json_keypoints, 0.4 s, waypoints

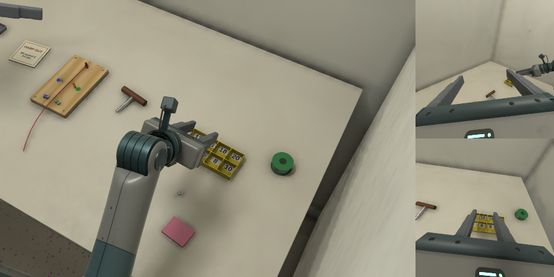R 767 35 906, 65 41 -64, 54 -84 0, 49. L 539 408 1069, 92 -32 -23, -25 -93 28, 128. Camera 503 -480 1702, 28 51 -82, 90 -44 3
{"right": {"points": [688.7, -14.7, 982.8, 748.6, 63.6, 906.3, 785.3, 5.7, 906.5]}, "left": {"points": [428.1, 446.2, 1096.4, 519.7, 339.3, 1089.7, 557.4, 476.5, 1048.9]}}

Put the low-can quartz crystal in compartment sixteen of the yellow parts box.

{"right": {"points": [678.4, -20.8, 1001.1, 729.3, 70.6, 924.1, 782.6, -13.5, 923.8]}, "left": {"points": [428.2, 446.1, 1096.3, 519.9, 339.2, 1089.5, 557.5, 476.5, 1049.0]}}
